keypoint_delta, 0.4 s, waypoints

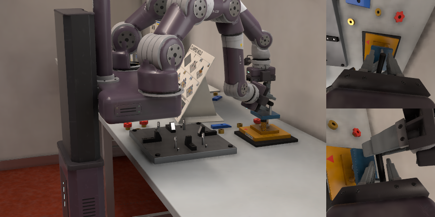R 374 461 1805, 63 41 66, 45 -89 12, 34. L 350 459 1841, 1 100 0, 96 -1 27, 36. Base. Camera 592, 0 26 97, 100 1 0

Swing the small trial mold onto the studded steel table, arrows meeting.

R499500501516471502486530493 L500500500466501491535500510 B500500500
